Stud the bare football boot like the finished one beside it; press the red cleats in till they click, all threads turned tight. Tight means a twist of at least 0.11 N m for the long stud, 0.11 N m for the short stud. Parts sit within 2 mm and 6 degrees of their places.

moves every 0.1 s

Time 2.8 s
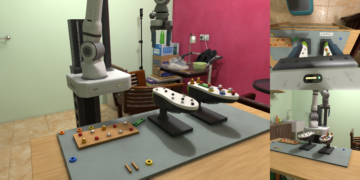C517 R537523519500600499582500557081e454429549

R535534503500495500460
R535534503500496499460
R535533503500496499467
R536534503500495499500
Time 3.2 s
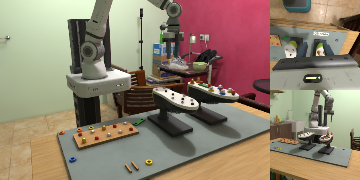C517 R552538521500600499578500563045e472434545

R536534503500495500500
R535534503500496500500
R535534503500496499500
R535534503501495499500
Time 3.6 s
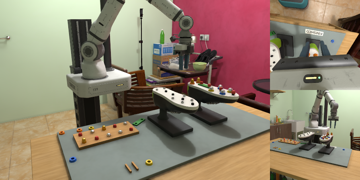C517 R568553522500600499573500568034e490443542

R536534503501495499500
R536534503500496500500
R535534503500496500500
R535534503500496499500
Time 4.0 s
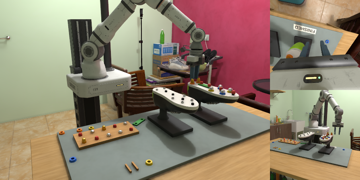C517 R584569524499600500569500573034e506456540

R535534502500495499500
R535534503500495499500
R535534503500496499500
R532531503500496500500
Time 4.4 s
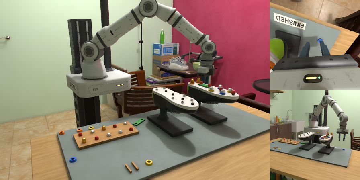C517 R599584526500600500563500577034e520472540

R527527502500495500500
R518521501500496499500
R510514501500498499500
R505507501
